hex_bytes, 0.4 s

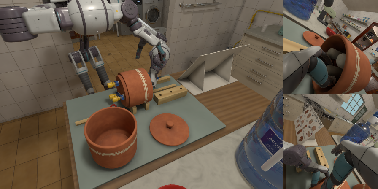R 52 396 774, 0 100 0, 92 -1 -38, 119, tips 22 -13 151, 30 130 154, 5 131 154. L -23 570 731, -86 37 -36, -44 -14 89, 41, tips 20 -28 153, 30 -88 154, 5 -90 154. Base. Camera 656, 1 64 77, 100 -2 0

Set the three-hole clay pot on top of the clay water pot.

7B785481391E7596063247FA8F281380077080C7FF75D800800800800800800800C77800800800800800800800800800800800800
